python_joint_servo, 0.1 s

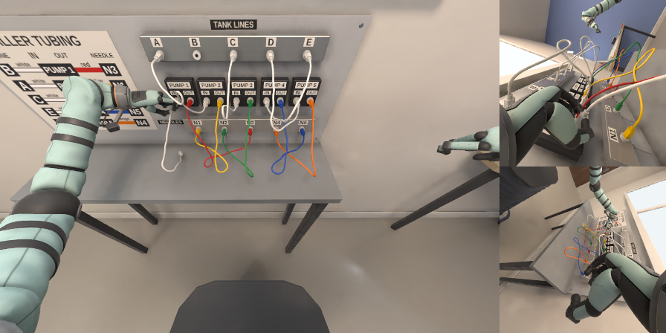R joints -3 77 48 118 143 -103 -25, 364 -405 1132, 46 -12 -88, 26 97 1, 26, tips 13 13 91, 13 66 91, 5 37 62. L joints 54 45 -3 70 133 -92 -51, 617 241 1071, 44 -47 -77, 0 85 -53, 3, tips 14 -28 90, 15 -49 92, 5 -38 53. Torso joints 246. Base. Head 0 43. Camera 139 -1 1367, 64 0 -77, 0 -100 0
right.servo_j([-0.055, 1.346, 0.836, 2.060, 2.495, -1.797, -0.436])
right.gripper.move(0.026)
right.move_thumb(0.013, 0.013, 0.091)
right.move_index(0.013, 0.066, 0.091)
right.move_middle(0.005, 0.037, 0.062)
left.servo_j([0.936, 0.777, -0.060, 1.218, 2.316, -1.598, -0.894])
left.gripper.move(0.003)
left.move_thumb(0.014, -0.028, 0.090)
left.move_index(0.015, -0.049, 0.092)
left.move_middle(0.005, -0.038, 0.053)
torso.move(0.246)
base.move(0.000, 0.000, 0.000)
head.move(0.000, 0.749)

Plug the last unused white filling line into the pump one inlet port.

right.servo_j([-0.056, 1.345, 0.839, 2.062, 2.496, -1.798, -0.435])
right.move_thumb(0.014, 0.012, 0.091)
left.servo_j([0.950, 0.768, -0.063, 1.198, 2.310, -1.595, -0.901])
left.gripper.move(0.000)
left.move_thumb(0.016, -0.037, 0.086)
left.move_index(0.017, -0.040, 0.086)
